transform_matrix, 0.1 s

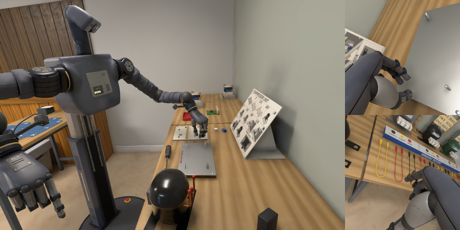R 431 -480 230, 0 0 -100, 100 0 0, 72, tips 15 -12 123, 15 105 124, 6 43 74, -10 40 66, -22 39 60. L 512 269 84, 0 0 -100, -92 40 0, 17, tips 15 -31 125, 24 -63 126, 6 -63 125, -9 -41 66, -22 -39 59. Base. Camera 873 -628 538, -48 82 -32, 88 48 -8
right matrix: 0.000 1.000 0.002 0.431 1.000 0.000 0.001 -0.480 0.001 0.002 -1.000 0.230; gripper: 0.072; thumb: 0.015 -0.012 0.123; index: 0.015 0.105 0.124; middle: 0.006 0.043 0.074; ring: -0.010 0.040 0.066; little: -0.022 0.039 0.060
left matrix: -0.401 -0.916 0.004 0.512 -0.916 0.401 -0.002 0.269 0.000 -0.005 -1.000 0.084; gripper: 0.017; thumb: 0.015 -0.031 0.125; index: 0.024 -0.063 0.126; middle: 0.006 -0.063 0.125; ring: -0.009 -0.041 0.066; little: -0.022 -0.039 0.059
base: 0.000 0.000 0.000

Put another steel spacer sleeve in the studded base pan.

right matrix: 0.000 1.000 0.002 0.431 1.000 0.000 0.000 -0.480 0.000 0.002 -1.000 0.230; gripper: 0.071; index: 0.016 0.106 0.124; ring: -0.010 0.040 0.067; little: -0.021 0.039 0.060
left matrix: -0.402 -0.916 0.000 0.486 -0.916 0.402 -0.001 0.315 0.001 0.000 -1.000 0.080; little: -0.021 -0.039 0.059
